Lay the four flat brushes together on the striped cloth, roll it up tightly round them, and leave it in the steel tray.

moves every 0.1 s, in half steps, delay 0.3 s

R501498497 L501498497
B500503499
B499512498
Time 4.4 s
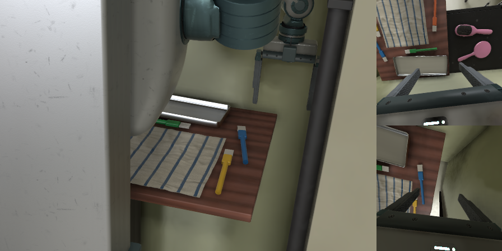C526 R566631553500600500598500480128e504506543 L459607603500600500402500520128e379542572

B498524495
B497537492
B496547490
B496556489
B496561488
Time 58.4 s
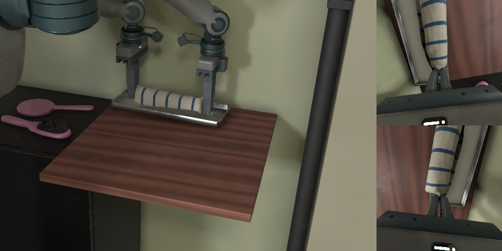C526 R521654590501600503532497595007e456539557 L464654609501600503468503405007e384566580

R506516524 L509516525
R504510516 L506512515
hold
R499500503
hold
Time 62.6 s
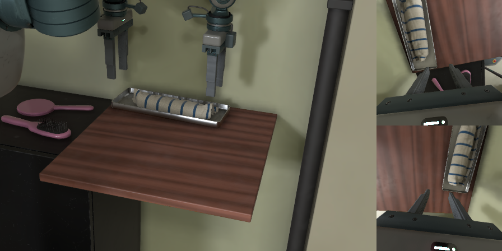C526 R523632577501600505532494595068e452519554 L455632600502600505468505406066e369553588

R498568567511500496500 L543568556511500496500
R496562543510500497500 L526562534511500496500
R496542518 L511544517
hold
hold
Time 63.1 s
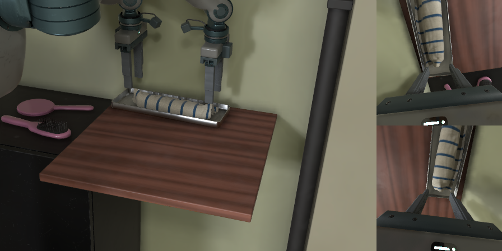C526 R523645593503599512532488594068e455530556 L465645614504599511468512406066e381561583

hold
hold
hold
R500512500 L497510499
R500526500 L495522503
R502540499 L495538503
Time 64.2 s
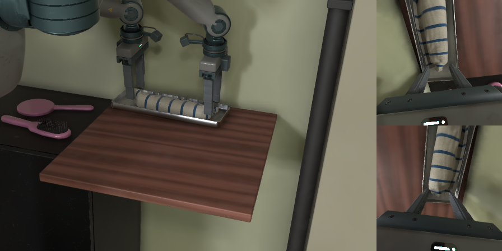C526 R524654594504599513532486594068e457537557 L465654615505599513468514406066e382567581

R496506500 L499506498
R494502501500500500470 L502502499500500500460
R493502504 L504502498500500500460
R493502504502500499490 L504502498500500500460
R491502505502500499490 L504502498500500500460
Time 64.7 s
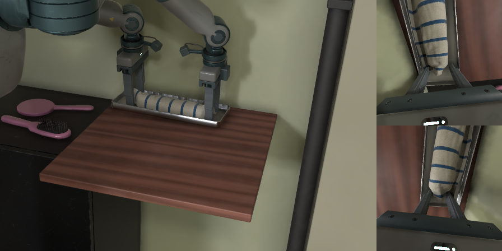C526 R523659594504599513532486594032e458540557 L465659615504599513468514406066e384569579

R493500504500500500493 L504500498500500500490
R493500504500500500493 L502500499500500500495
R497498504
R497494504 L500494500
R497490504 L500490500
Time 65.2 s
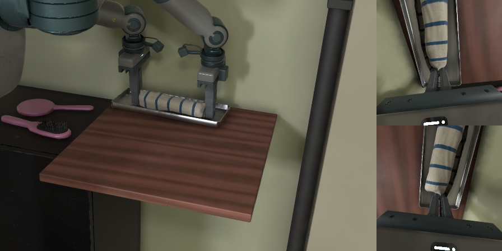C526 R522660595504599514532486594005e458541557 L466660616504599513468514406013e386570578

R497484504 L500484500
R500478504 L500478500
R499476503 L499476498
R499476503 L499476498
hold
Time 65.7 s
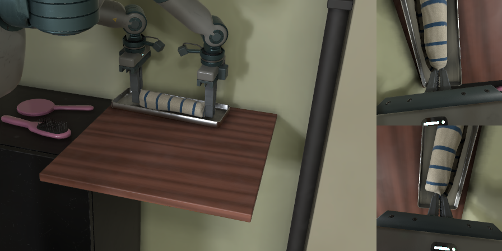C526 R523659596504599514532486594005e457540557 L466659616504599513468514406006e386569578

hold
hold
R497496499
hold
L498496496
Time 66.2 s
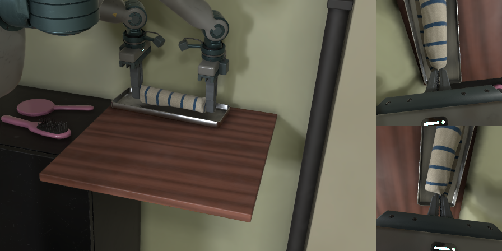C526 R523656597504599514532486594005e457539557 L466656616504599513468514406006e386567579

R497496504502500499500 L500496500501500497500
R500498509504500498500 L502496508504500498500
R503498519505500497500 L504498516507500496500
R505500525510500497500 L507498521509500495500
R507498528510500497500 L509500525511500494500
R507498530511500496500 L508500527511500494500
R507502528 L507504526509500495500
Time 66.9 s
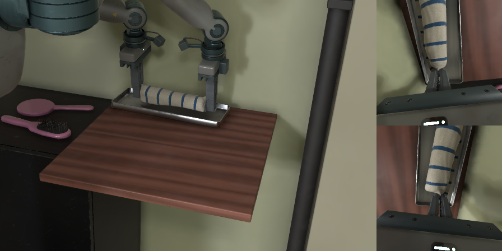C526 R524656600506599516532483593005e457540557 L467656619505599516468516407006e386567579

R504510523506500499500 L505510518507500496500
R502516515 L503516510
R498518505 L501518502
R497514499 L500512500
R496508497 L499506498
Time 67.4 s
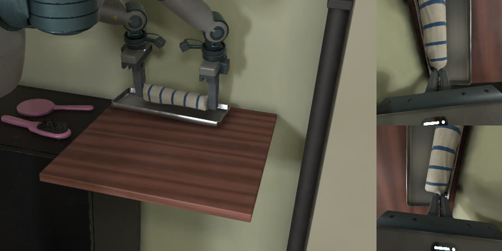C526 R525657605508598521531478592005e459542557 L468657623507598521469522407006e387568578

hold
hold
hold
hold
hold
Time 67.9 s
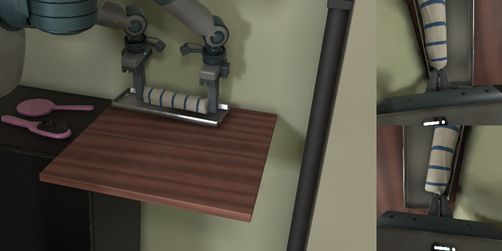C526 R525659605507597521531478592005e459543557 L468659624507597521469523408006e387570577

R498498496500500500509 L498498496500500500510
R499498498500500500518 L496498497500500500517
R501498497
R503498496 L493498499
R504496495 L491496500
R508490493 L487490501
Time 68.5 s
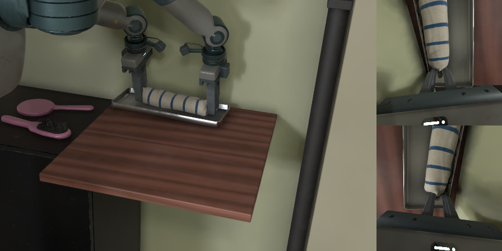C526 R525660605507597521531478592023e459543557 L468659623507597521469522408023e387570577

R512474493 L483476502
R515456490 L480458502
R512430484e504454498 L477432496
R506414474500500500537e496438497 L476414486500500500537
R497408458498500501500 L473408467497500499500
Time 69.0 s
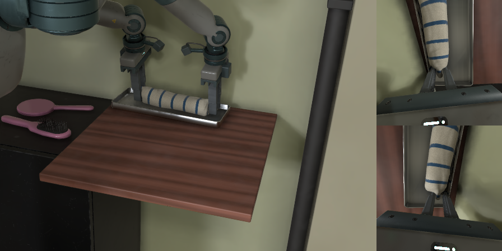C526 R527658605507597521531478592023e460542557 L467658624507597521469523408023e385568579

R490414437496500502500 L468414447496500500500
R483428420492500502500 L461426430492500502500
R482438409490500503500 L457438418489500504500
R479446404487500505500 L459444413487500505500
R478448402487500505500 L460450410487500505500
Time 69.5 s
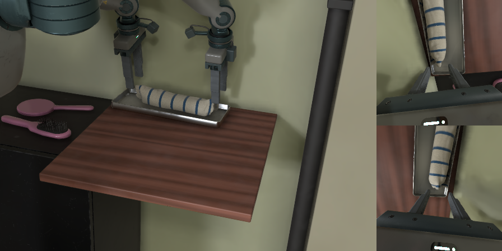C526 R528642597507598520532478592060e457527556 L462642619508598520469522407060e374558586

R479454409487498505500e484458491 L463454416487500505500
R483460420489500504500e491464491 L466462425489500504500
R488472445 L476472452491500505500
L487484473
L494494489
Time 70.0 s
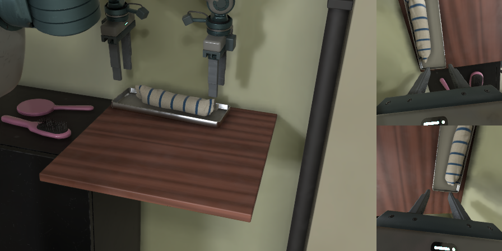C526 R524632579504599513532486594060e452516554 L454632603505599513469514406060e366552589

hold
R498498496
hold
hold
hold
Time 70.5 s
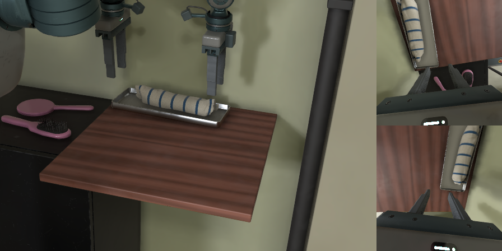C526 R523630574503599510532489594060e451514553 L452629598503599510468511406060e366551590

hold
hold
hold
hold
hold
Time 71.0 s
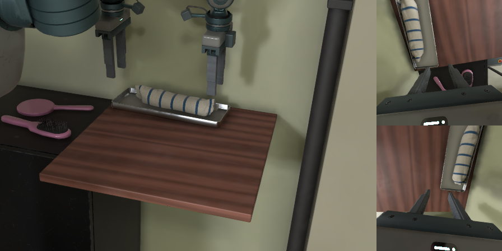C526 R523629574503599510532489594060e451514553 L452629598503599510468510406060e366551589

hold
hold
hold
hold
hold
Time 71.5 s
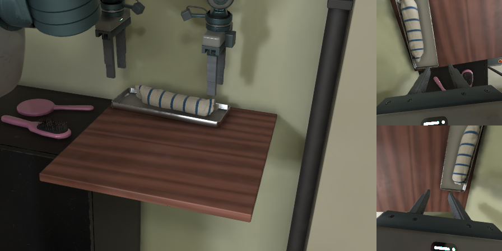C526 R523629574503599510532489594060e451514553 L452629598503599510468510406060e366551589

done
